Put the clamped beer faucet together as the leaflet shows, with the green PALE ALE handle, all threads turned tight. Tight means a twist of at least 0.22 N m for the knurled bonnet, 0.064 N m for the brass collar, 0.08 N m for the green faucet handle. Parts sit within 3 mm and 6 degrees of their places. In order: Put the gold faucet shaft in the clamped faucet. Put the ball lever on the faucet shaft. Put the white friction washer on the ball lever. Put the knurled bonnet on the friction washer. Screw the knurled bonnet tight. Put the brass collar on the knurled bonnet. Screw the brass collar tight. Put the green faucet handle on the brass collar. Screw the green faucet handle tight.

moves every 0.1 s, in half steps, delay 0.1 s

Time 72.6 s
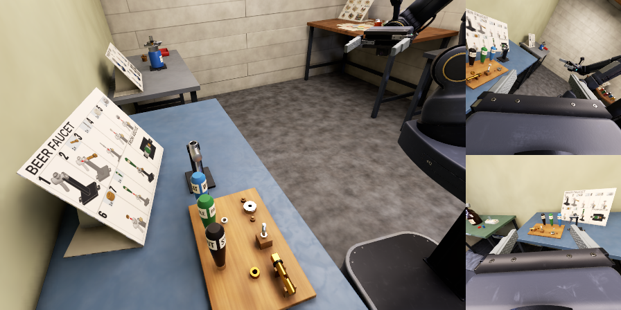C536 R588546420426512434434507575110e667478427 L608532298448507585575456550110e690483286

hold
B504499501
B513495503
B526490507
B539486510
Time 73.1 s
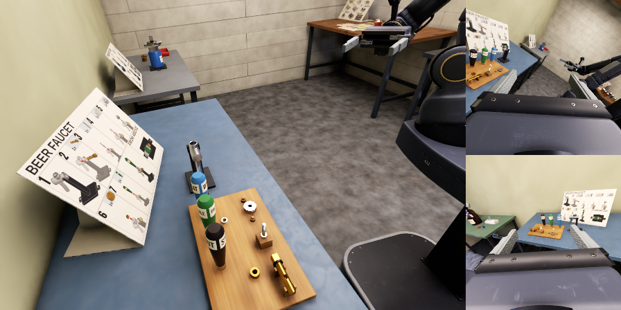C536 R583546420426511433434507575110e661478428 L604532298447507584575457550110e686483287

B550482512
B556480514
B558479515
B558479515
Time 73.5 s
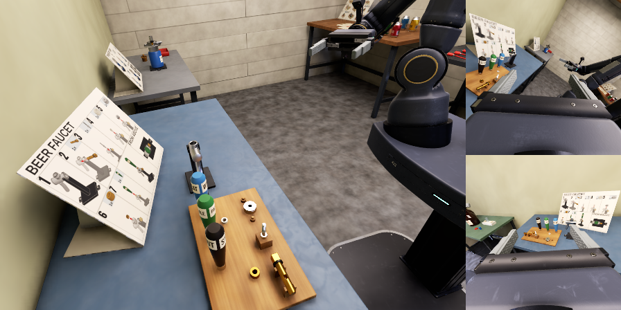C536 R560546419429511431431507572110e642478429 L585532298444507583573456553110e670483290

R500500500 L500500500 B554481513
B547483511
B536487509
B525491507
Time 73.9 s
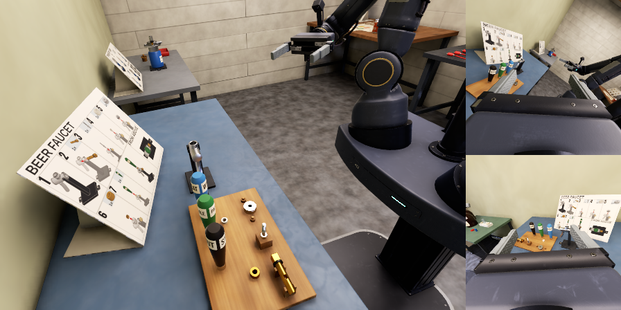C536 R534546418431512428429507570110e616478431 L564532297441507581571456555110e650483292

B511496503
hold
hold
hold
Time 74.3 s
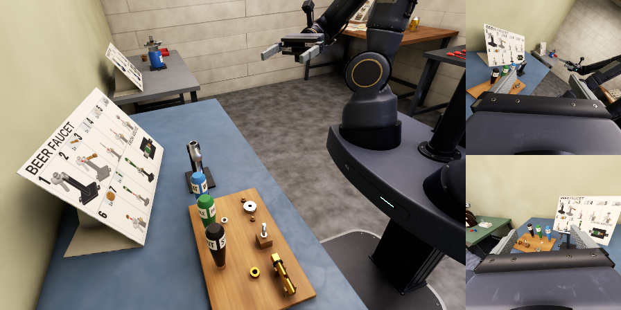C536 R530546417432511428428507569110e609478431 L561532297440507580570457556110e644483293

hold
hold
hold
hold
R499510482502488494460
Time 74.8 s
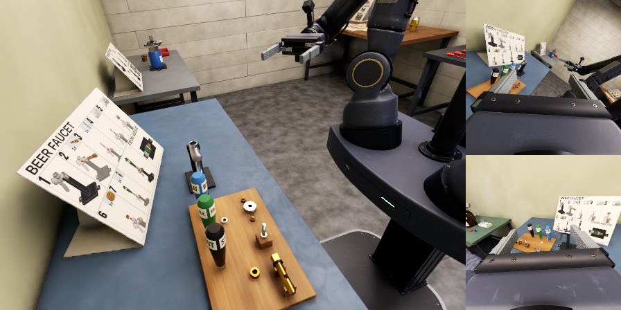C536 R530546417432512428428507569110e609478431 L561532297441507580570456556110e644483293

R497522460507474489460
R495536435512458481460
R496544421516446477500
R497552409520440476460
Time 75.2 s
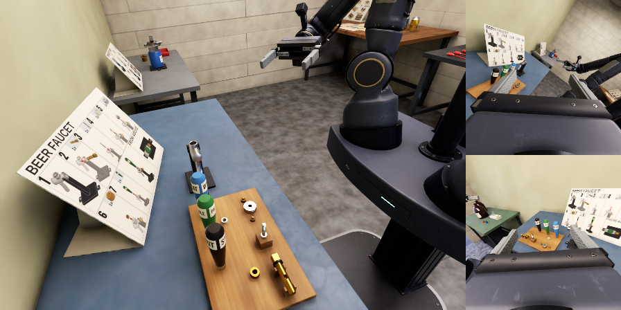C536 R530550409447520418418510556102e604478435 L561532297440507580570456556110e644483293

R496554405524438478460
R495554409528442482461
R493554409531446487500
R493554411531452493500
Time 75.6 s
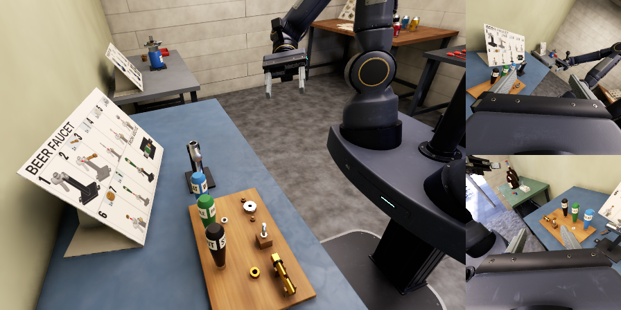C536 R529561390491540409404519518066e586479445 L561532297440507580570456556110e644483293

R491554413530456498500
R487554415530462502500
R485552414530468504500
R485550414527474508500
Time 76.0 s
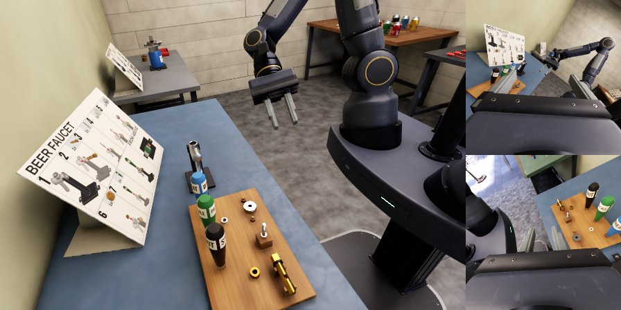C536 R527573371520559422403521490034e563484444 L561532297440507580570456556110e644483293

R483550414525476512500
R481552416523482514500
R481552414521486516500
R479550416517488515500
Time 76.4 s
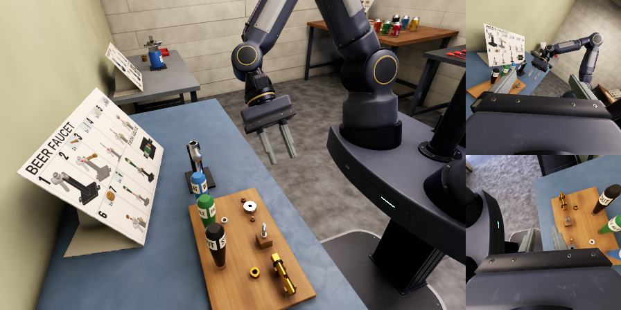C536 R523584352528574439404517476034e546489432 L561532297440507580570456556110e644483293

R479548416515490517500
R477550414512494519500
R477550414510496521500
R480554428506498519500
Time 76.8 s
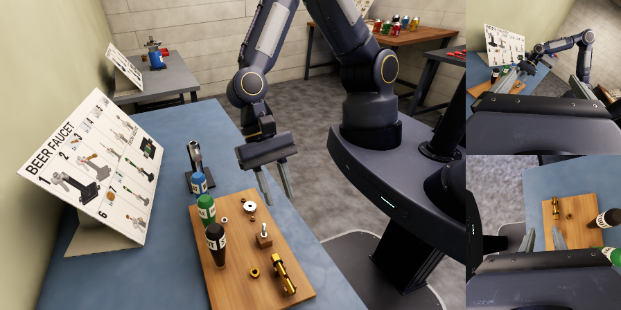C536 R518595333523583450405509470034e537494412 L561532297440507580570456556110e644483293

R483558440505500514500
R488550471501502508500
R497538492
R500520504
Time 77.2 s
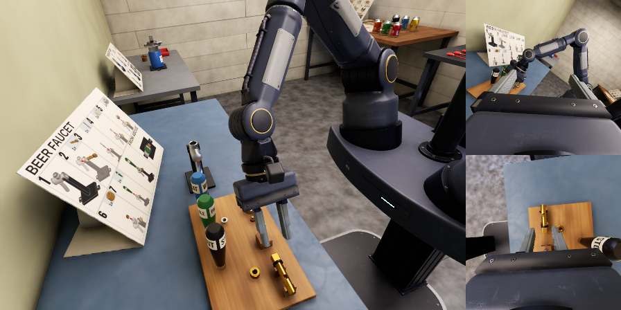C536 R515608320515587454405500470034e532502397 L561532297440507580570456556110e644483293

R502506504
R502500504
hold
hold
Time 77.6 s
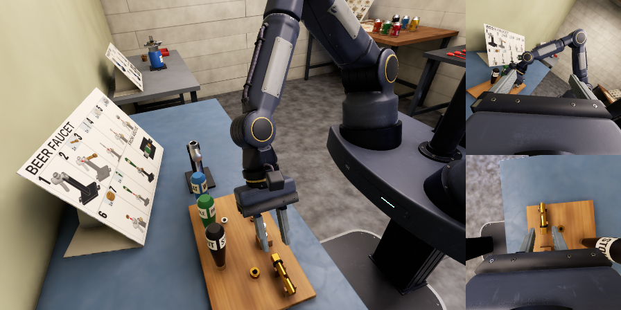C536 R515609321515587453405500470034e532502397 L561532297440507580570456556110e644483293

hold
hold
R502496504
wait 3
R502516502
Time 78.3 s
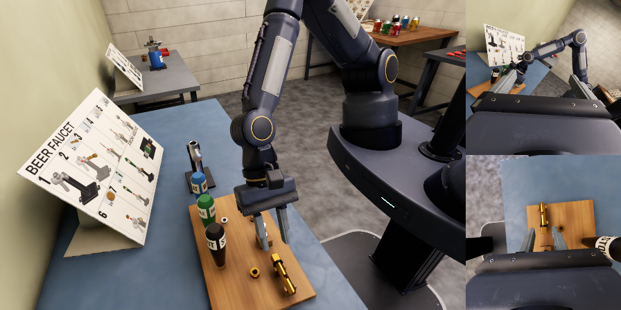C536 R515609321515587453405500470034e532502397 L561532297441507580570456556110e644483293

R502534502500498500500
R502544502
R500542502
R502534502
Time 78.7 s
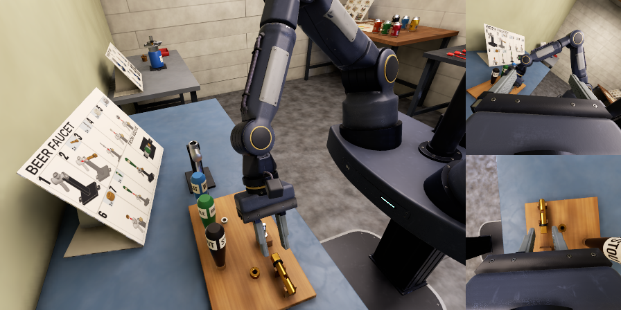C536 R515615321515587453405500469034e529506396 L561532297440507580570456556110e644483293

R502524504
R500510502
hold
hold
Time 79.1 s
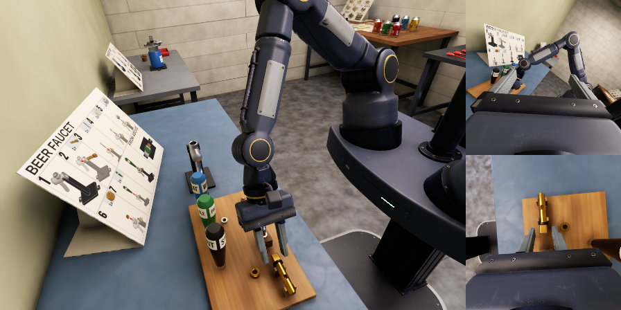C536 R515621321515587453405500469034e526509394 L561532297441507580570456556110e644483293

R502498502500500500466
hold
hold
hold
hold
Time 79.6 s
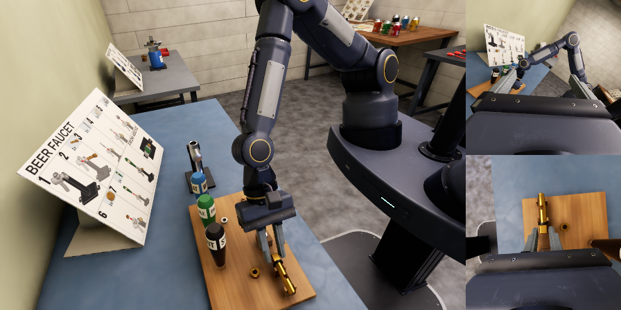C536 R515621321515587453405500469016e527509394 L561532297441507580570456556110e644483293

hold
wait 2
R502480502
R500458502
R500432504
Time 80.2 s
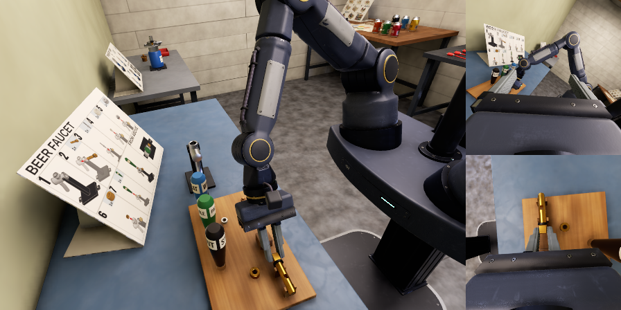C536 R515620321515587454405500469016e527509395 L561532297441507580570456556110e644483293

R497420512
R485422531
R471434554e517468558
R458452575
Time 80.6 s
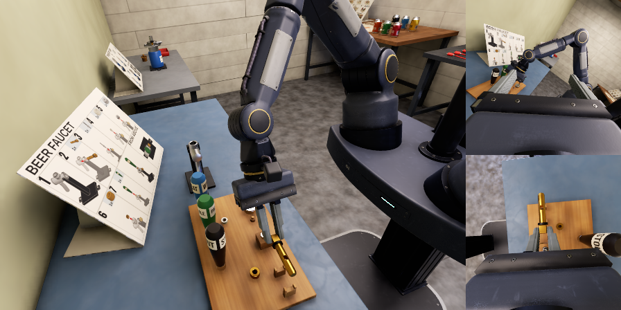C536 R514605324515587454405500469016e534499400 L561532297441507580570456556110e644483293

R451466588
R448474594
R448474594
R450474592
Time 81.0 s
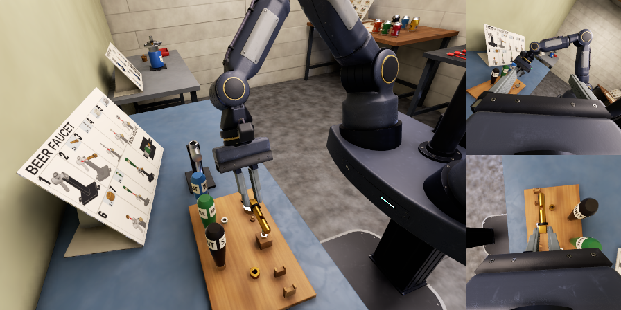C536 R504597341515587453405500469016e535496413 L561532297441507580570456556110e644483293

R450474592
R450474592
R450476590
R448476592
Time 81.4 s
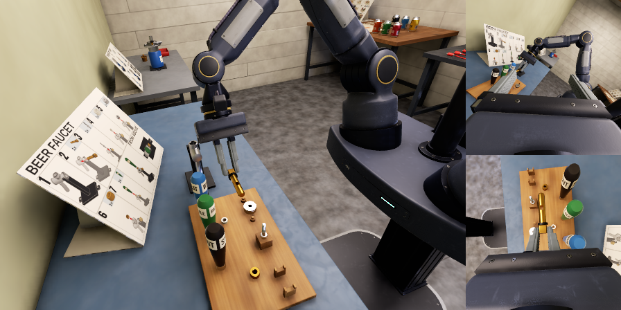C536 R493591360515587453405500469016e536495424 L561532297441507580570456556110e644483293

R448474592
R450474592
R450474592
R450474590
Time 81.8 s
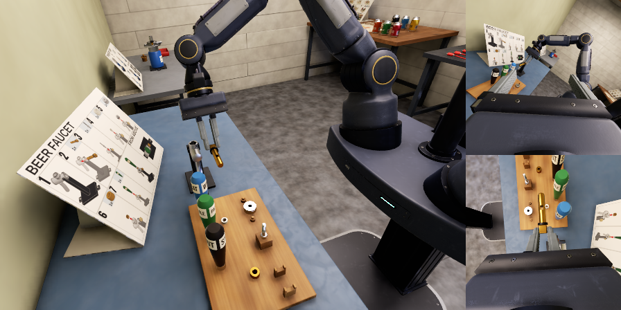C536 R481586379515587453405500469016e536496431 L561532297441507580570456556110e644483293

R451476588
R450476592
R450476592
R450478590
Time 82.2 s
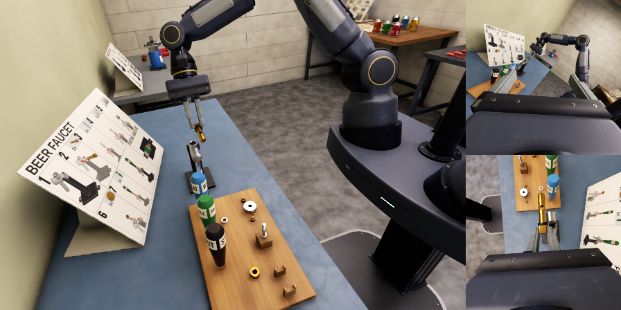C536 R470581398516587454405500469016e533500436 L561532297440507580570456556110e644483293

R453488586
R460518573
R474550550
R486572527
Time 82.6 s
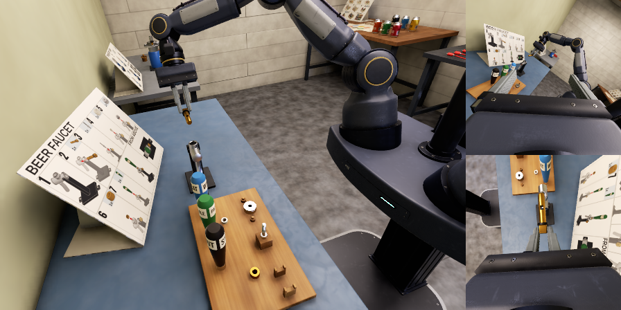C536 R460580416516587453405500469016e527508440 L561532297440507580570456556110e644483293

R497576510
R502566500e485528511
R502542498
R502520500
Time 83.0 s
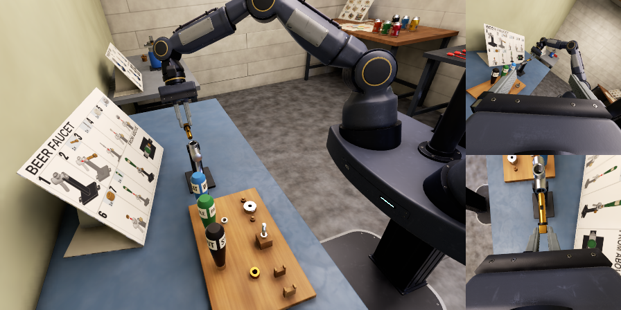C536 R458596419516587454405500469016e522517442 L560532297441507580570456556110e644483293

hold
hold
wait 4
R504498498
hold
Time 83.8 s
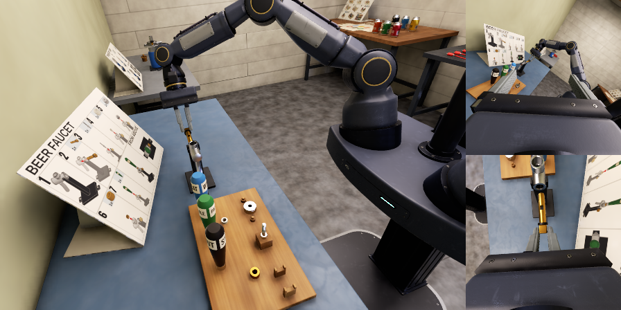C536 R458598419515587454405500469016e522517442 L561532297441507580570456556110e644483293

R502498498
hold
hold
R505496490500498500500
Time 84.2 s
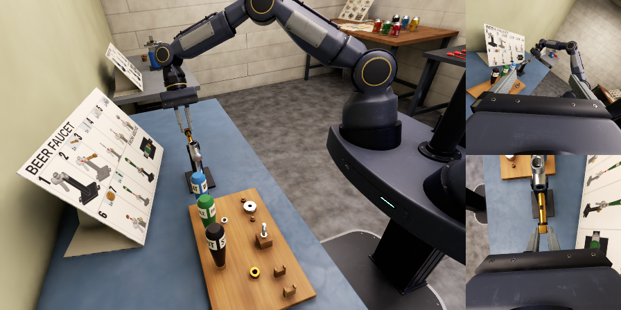C536 R458598419515587454405500469016e522517442 L561532297441507580570456556110e644483293

R507496483500496498500
R508496479
R510498477
R512498471
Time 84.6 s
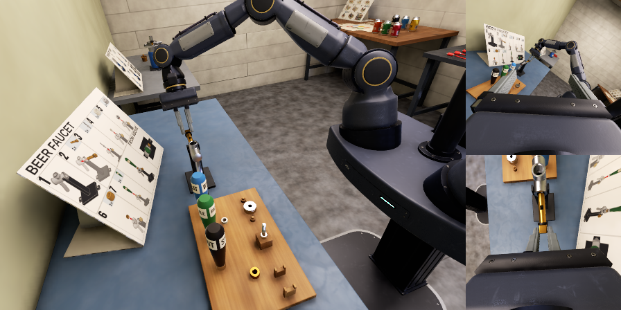C536 R459598415517587454406501467016e521516441 L560532297441507580570456556110e644483293

R513498461
R516496457
R516496457
R513498467
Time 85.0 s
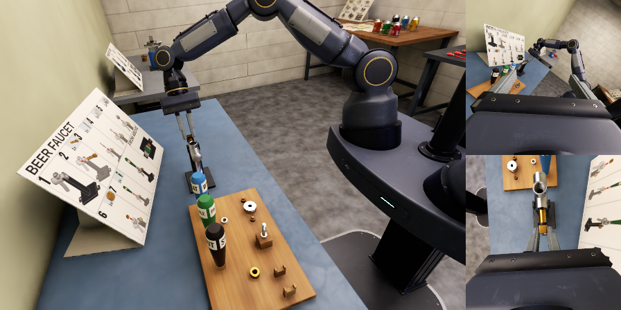C536 R462598406517587454406501467016e523513438 L561532297441507580570456556110e644483293

R510498475
R508498481
R507498485
hold
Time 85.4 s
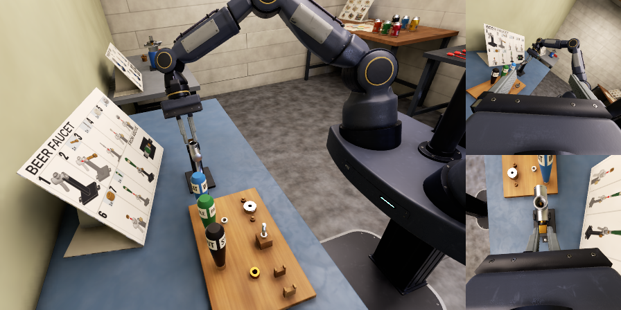C536 R464598402517587454406501467016e523511437 L561532297441507580570456556110e644483293

hold
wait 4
R502498500500500500514
hold
hold
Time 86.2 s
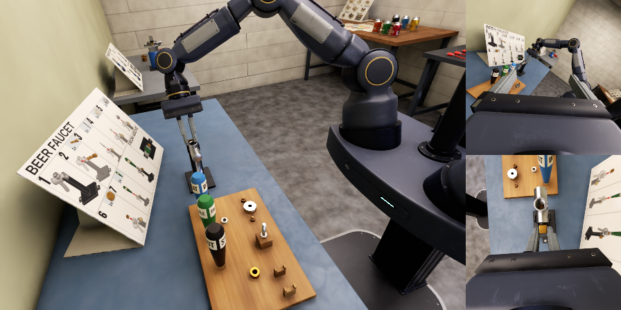C536 R464598401517587454406501467025e523511436 L561532297441507580570456556110e644483293

hold
R502496502
R502478502
R504458498
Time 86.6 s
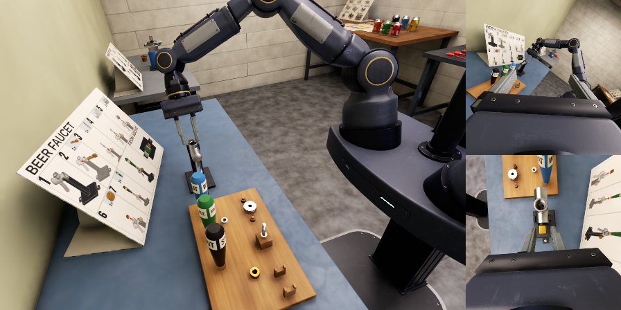C536 R464597402517587454406501467030e523511436 L561532297440507580570456556110e644483293

R509440489494504501500
R516436473486510503497
R533452446470526502500
R545478419454542502500
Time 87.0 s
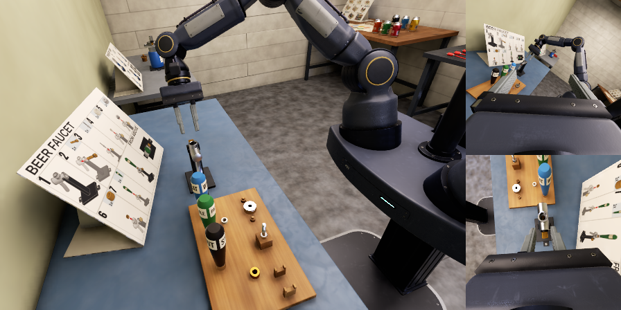C536 R467585395511582444403497476030e531503439 L561532297441507580570456556110e644483293

R554494406452552500500
R556500406460556497500
R556504408474556494500
R555508414489554491500
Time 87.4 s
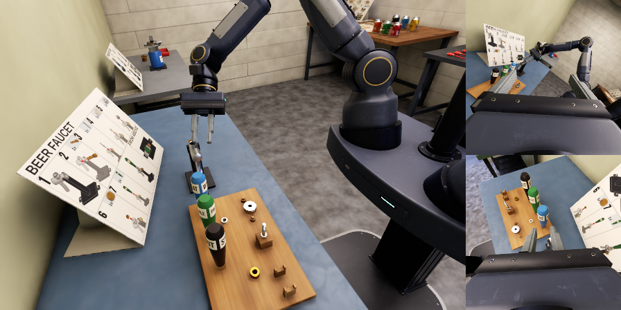C536 R477585378489564424401496511027e539498444 L561532297441507580570456556110e644483293

R559510415501548490500
R561512417509542491500
R561512423515536491500
R560514427519530492500
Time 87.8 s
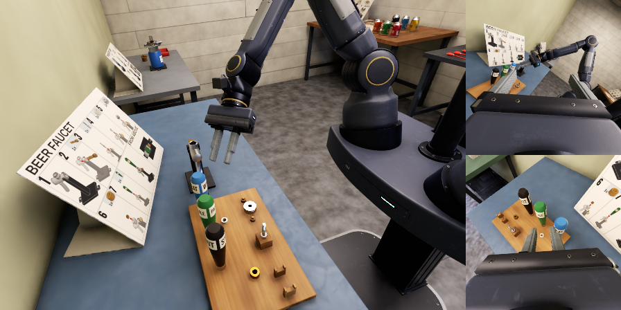C536 R490588358468568434411502546027e544492439 L561532297441507580570456556110e644483293

R549510442517522493500
R535508461513514493500
R526506472510510495500
R525504470510508495500
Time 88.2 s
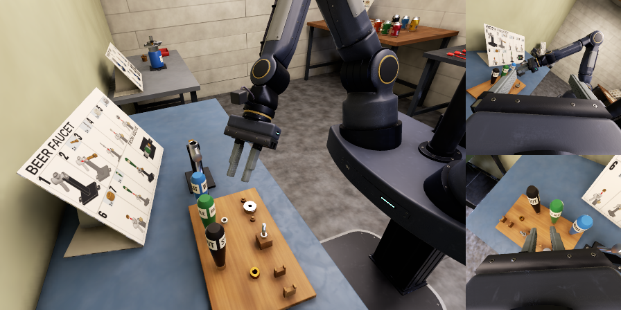C536 R499590348464576446418501557027e549486422 L561532297441507580570456556110e644483293

R524506472510508495500e562472385
R527504466513510493500e574480376
R529508466513512491500e583492372
R531510468513512489500e586504377
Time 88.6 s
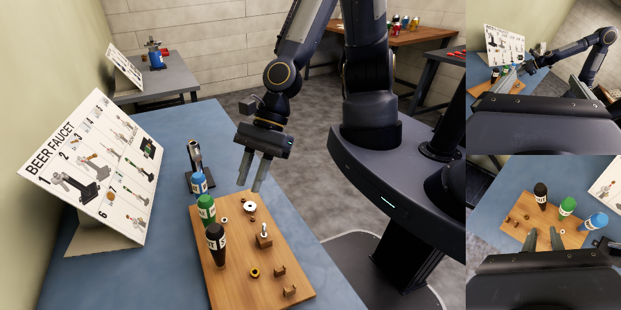C536 R504591341465582455422501562027e563482398 L561532297440507580570456556110e644483293

R531508466513512489500e584516387
R527516470513510491500e564524407
R522544478510508495500e517528435
R515564485e471526463
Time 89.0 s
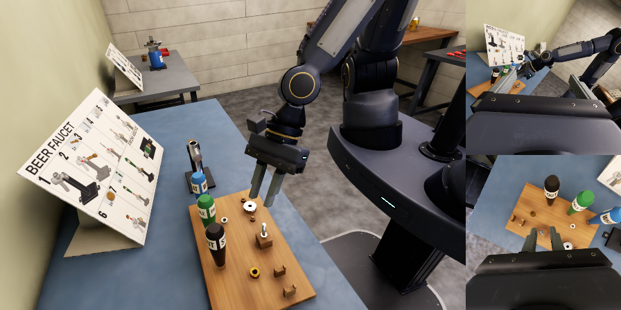C536 R510596335467588465427499568027e575486378 L561532297441507580570456556110e644483293

R508560495500502498500e451520488
R504540502e456512502
R502518504500500500500e473506506
R502502502
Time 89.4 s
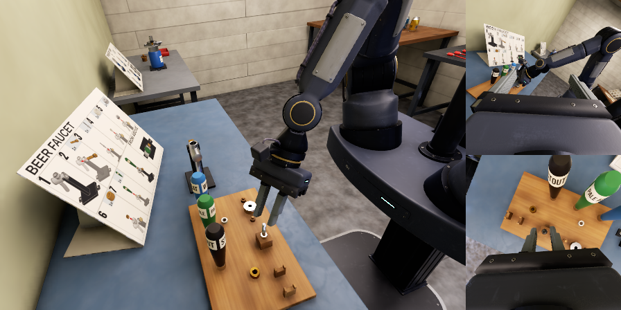C536 R510606334468588466427500569027e568489377 L561532297441507580570456556110e644483293

hold
hold
hold
hold
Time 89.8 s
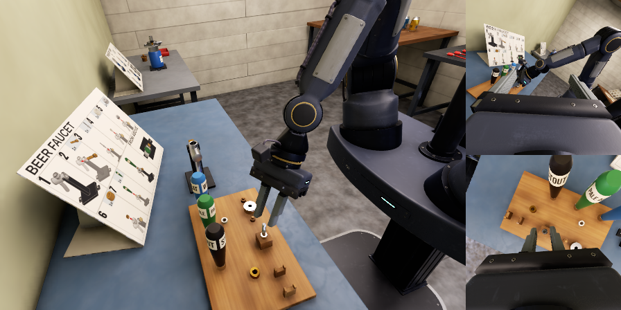C536 R510606334467588466427500569027e567489377 L561532297441507580570456556110e644483293

hold
R500500504
hold
R500500504
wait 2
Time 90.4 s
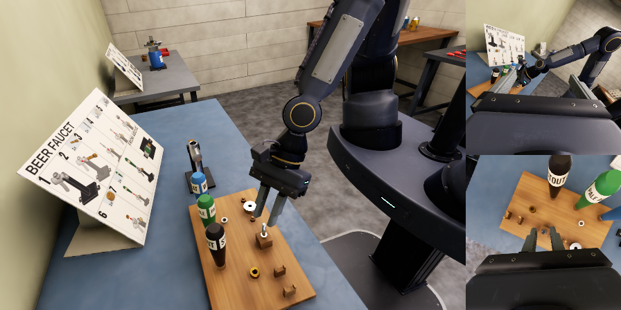C536 R510606334467588466427500569027e566489377 L561532297441507580570456556110e644483293

R502510502
R502522502
R502528504
R502528504
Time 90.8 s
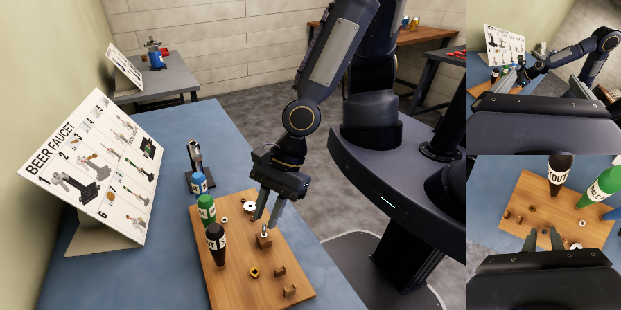C536 R510609334467588466427500569027e560491379 L561532297440507580570456556110e644483293

R502522502
R502516502
hold
R502502502
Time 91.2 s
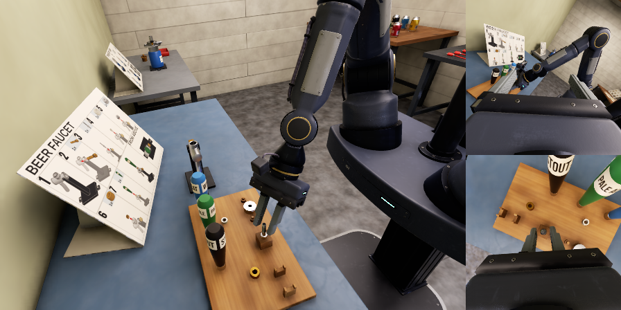C536 R510614334467588466427499569027e554493381 L561532297440507580570456556110e644483293

hold
R500500502500500500474
hold
R502498502
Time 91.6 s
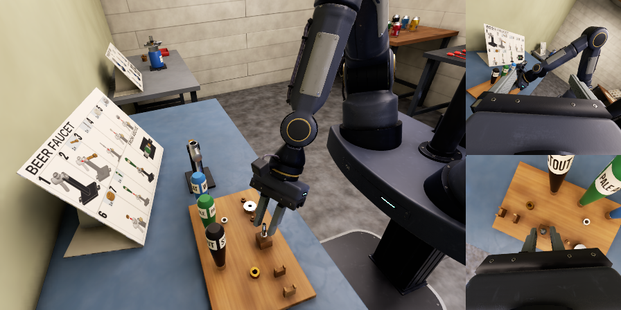C536 R510614334467588466427499569027e553493382 L561532297440507580570456556110e644483293

hold
hold
hold
hold
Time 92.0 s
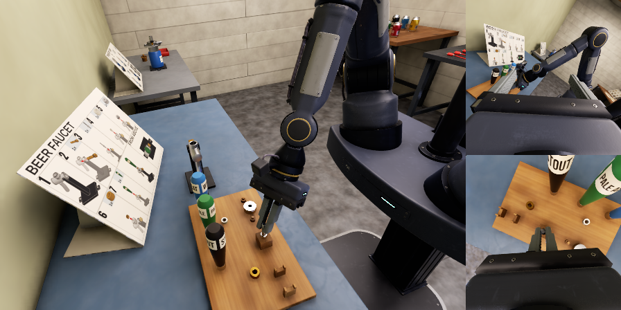C536 R510614334467588466427499569008e553493382 L561532297441507580570456556110e644483293

hold
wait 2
R500480502
R500460502
R498436506
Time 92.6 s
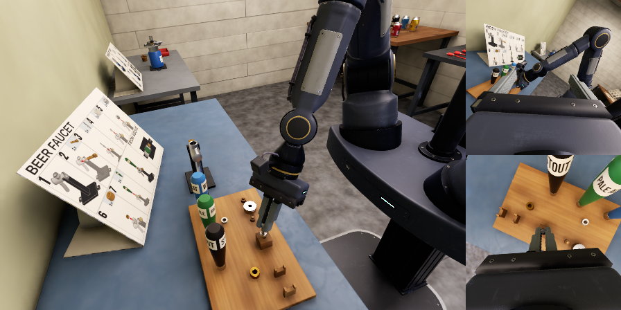C536 R510612334468588466427500569008e555492381 L560532297441507580570456556110e644483293

R493426513500500500500
R475430536
R459442559
R448452574
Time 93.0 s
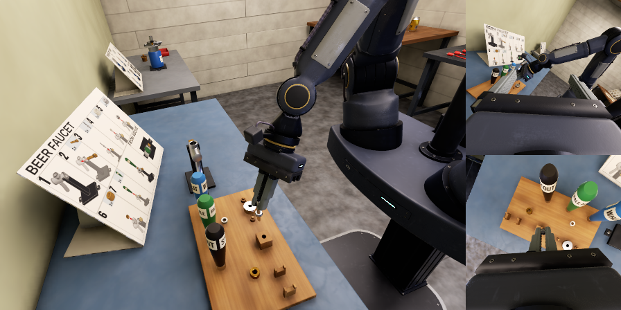C536 R507597339468588466427500569008e572487378 L561532297441507580570456556110e644483293

R443458578
R443462580
R443464578
R443462580
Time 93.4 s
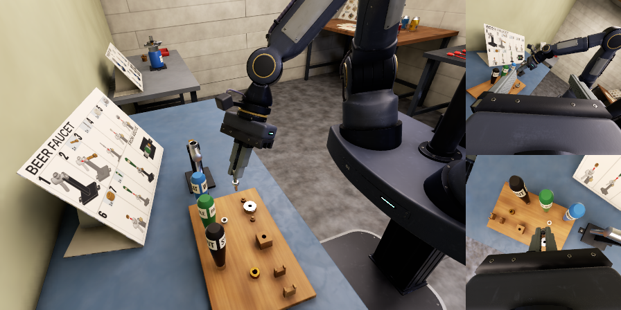C536 R495589355468588466427500569008e569483388 L561532297441507580570456556110e644483293

R443462580
R443460580
R443460580
R443462582500498500500
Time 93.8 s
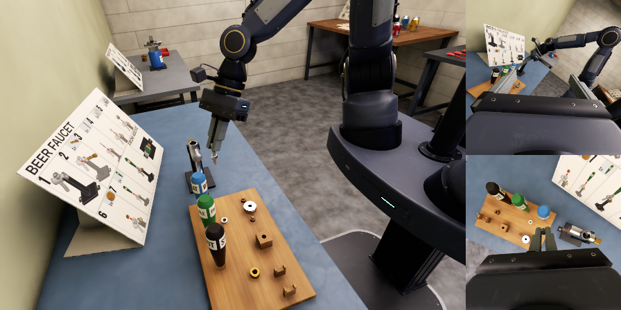C536 R480580373468588466427500569008e563482398 L561532297441507580570456556110e644483293

R443464578
R446468576
R452476566500500502500
R470500542
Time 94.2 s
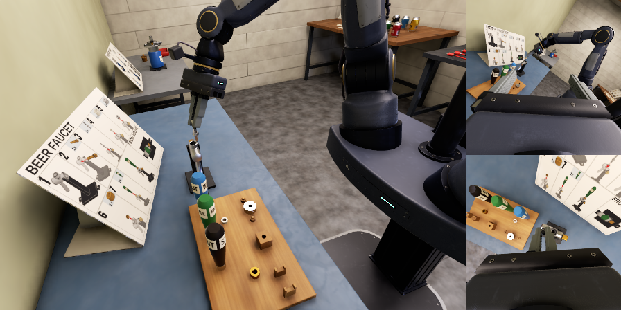C536 R470574387468588466427500568008e557483402 L561532297440507580570456556110e644483293

R491520517
R500518504
hold
hold
